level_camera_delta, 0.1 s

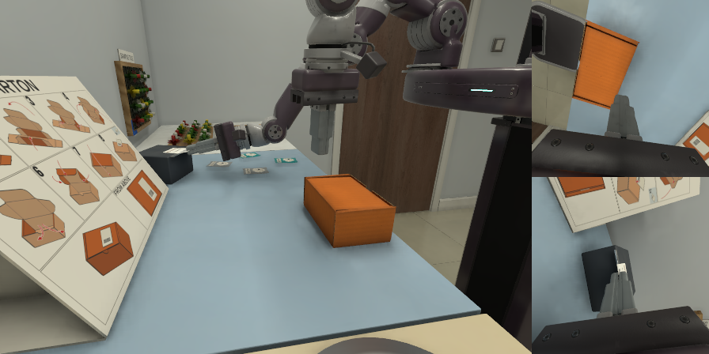R -199 178 726, -97 20 -12, -21 -98 6, 0. L 90 112 470, -1 100 7, -94 1 -33, 0. Base. Camera 258, -1 34 94, 100 2 0

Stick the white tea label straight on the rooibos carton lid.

R523490500500500499499 L499500500500500500501 B500500500
